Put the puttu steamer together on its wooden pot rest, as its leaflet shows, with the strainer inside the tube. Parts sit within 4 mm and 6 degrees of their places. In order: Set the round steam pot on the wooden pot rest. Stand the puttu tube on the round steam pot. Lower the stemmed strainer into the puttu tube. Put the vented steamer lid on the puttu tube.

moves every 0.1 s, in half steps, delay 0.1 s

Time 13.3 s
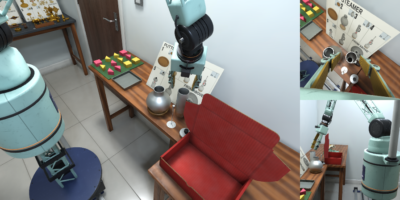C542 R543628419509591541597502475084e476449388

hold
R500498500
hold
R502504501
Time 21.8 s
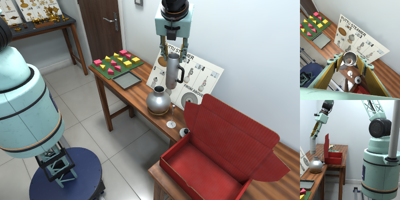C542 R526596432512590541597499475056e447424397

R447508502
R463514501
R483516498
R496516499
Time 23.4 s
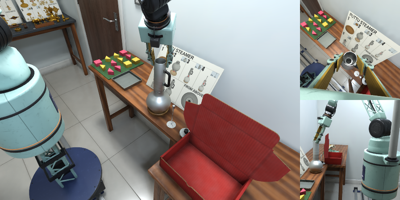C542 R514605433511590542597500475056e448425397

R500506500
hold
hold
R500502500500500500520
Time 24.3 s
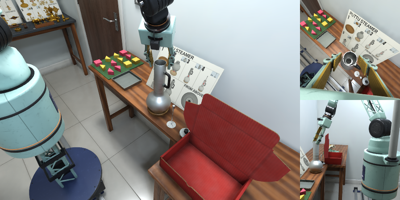C542 R514607433510590542597500475077e450426397

R500498500
R500488498
R499478494
R498466492
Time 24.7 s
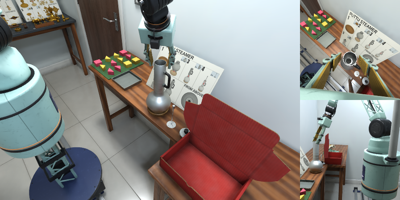C542 R514605432511590542597500475076e449426397

R497460488
R498466474496498501500
R497482455492498502500
R507502435488496503500
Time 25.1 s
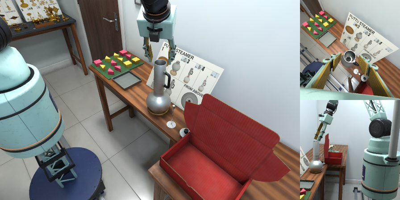C542 R513598428511591540597499476076e442421396

R513518419483494504464
R529542423477494506500
R543562440473492507500
R551580463470492505500
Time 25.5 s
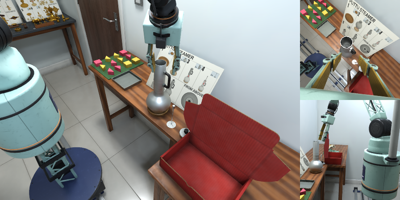C542 R518603412506595530598500480070e445423392

R550586478470492503500
R544592487470494503500
R538594487472494503500
R527588483475494500500
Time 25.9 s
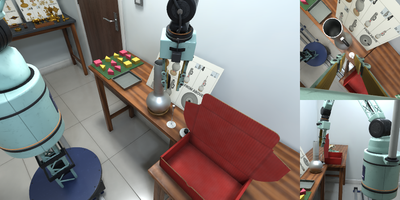C542 R528622407500599512599501486041e462436396

R517576484481496498500
R507556488487498497500
R502536491
R499516496
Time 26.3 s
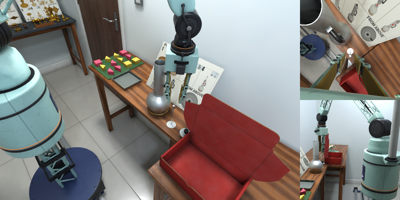C542 R531636404499600501599501489041e474447401

R500506500498500499500
hold
hold
R498506500
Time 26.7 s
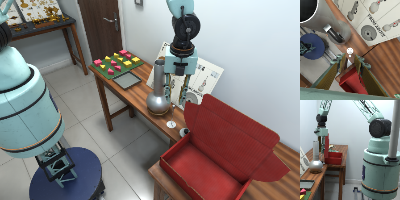C542 R531637404500600500599500489041e476448402

R500514500500500500486
R500526500
R502532501
R502528501
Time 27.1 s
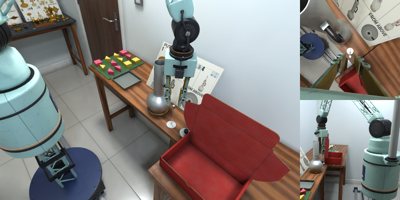C542 R531642404500600500599500489027e479452402

R500518500
hold
R500502500
hold
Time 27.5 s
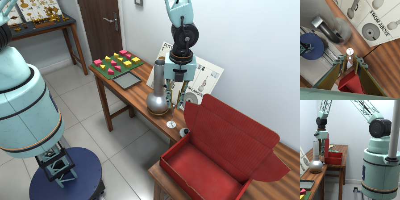C542 R531644404500600500599500489027e480453402

R500500500500500500481
hold
hold
hold
hold
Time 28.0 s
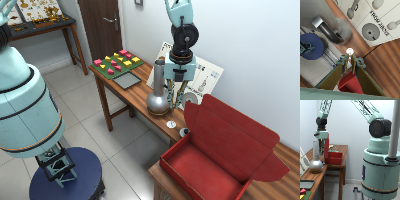C542 R531644404500600500599500489012e480453402

R500500500500500500495
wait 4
R500488500
R500472502
R495446505
R491426506
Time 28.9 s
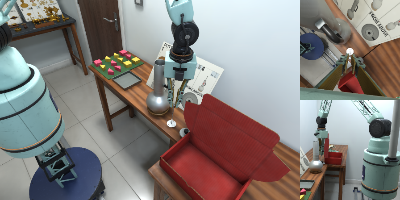C542 R531640404500600500599500489012e476449402

R486408503
R484402500
R481400496500502502500
R478398495
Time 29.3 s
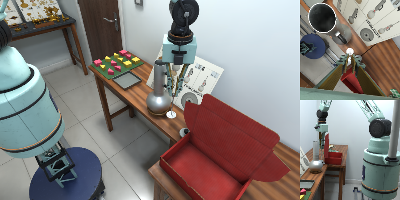C542 R529623405501600500599499489012e465438402

R479398497501504504500
R478398501
R479400505499502504500
R480398509499504502500
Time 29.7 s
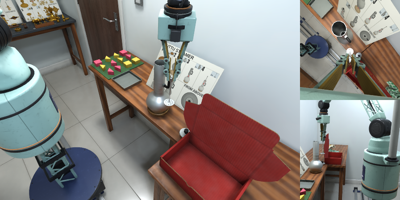C542 R524601404501600501599499486012e448425401

R481400515
R480400521500504502500
R481404531
R481406540501504504500
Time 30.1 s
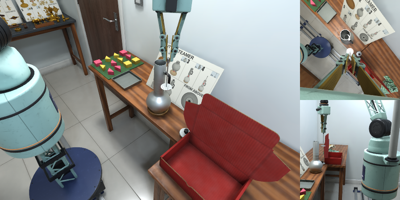C542 R519579408502600500599498484012e431415402

R484414553
R486422563501502504500
R490444577500502502500
R493470582
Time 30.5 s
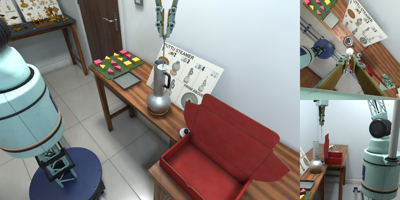C542 R515560418501600499598499481012e418410406

R498506570502502501500
R502530549
R502538524
R500528508
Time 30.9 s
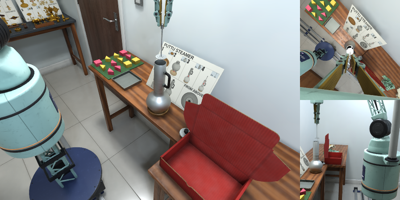C542 R514560433500600499598500480012e419411412

R500514500
hold
hold
R500506500
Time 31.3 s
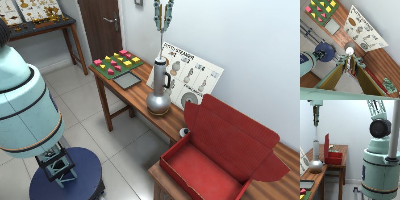C542 R514563433500600500598500480012e420411412

R500512500
R500518500
R498520500
R498524500
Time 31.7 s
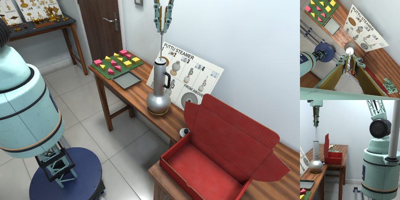C542 R514565433500600500598500480012e421411412

R500528500
R502538500
R500548500
R500558500
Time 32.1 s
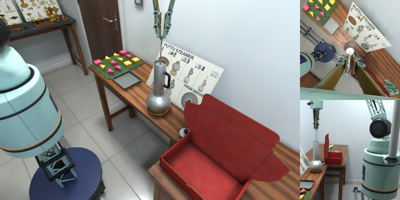C542 R514572433500600500598500480012e425413413

R500560500
R500562500
R500562500
R498560500
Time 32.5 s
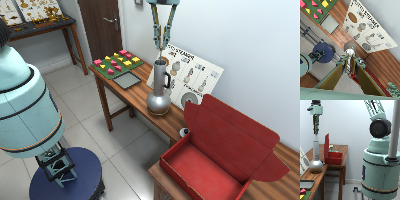C542 R514585433500600500598500480012e433417415

R500556500
R498548499
R500536498
R500524500
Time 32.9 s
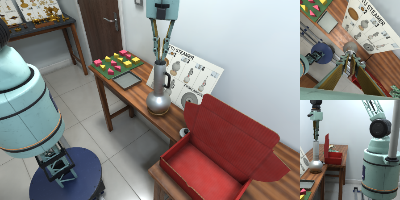C542 R514598433500600500598500480012e442423417

R500520500
R500520500
R500518500
R500516500
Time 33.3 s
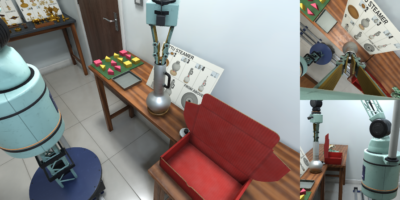C542 R514602433500600500598500480012e444424417

R500512500
R500506500
hold
hold
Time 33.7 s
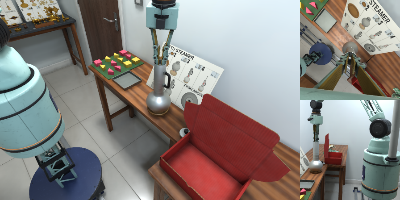C542 R514605433500600500598500480012e446425418

R500500500500500500510
R500498500500500500503
hold
hold
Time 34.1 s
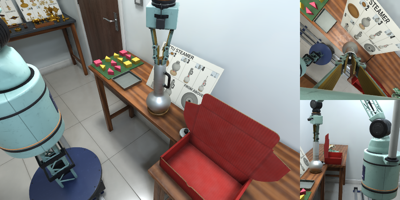C542 R514605433500600500598500480015e446425418

R500488500
R500476500
R498464500
R502462500
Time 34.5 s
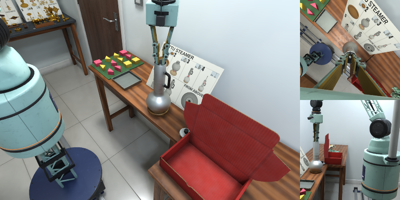C542 R514601433501600500598500480016e444424417

R508468492
R520478479498500500524
R539486458496498499500
R555494437493498498500
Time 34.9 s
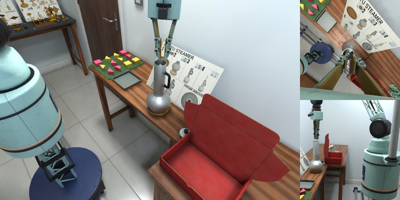C542 R517595430501600499598499480020e440421415

R562514425487498499500
R564536425484498502500
R560558434482498502500
R553574438480498503500
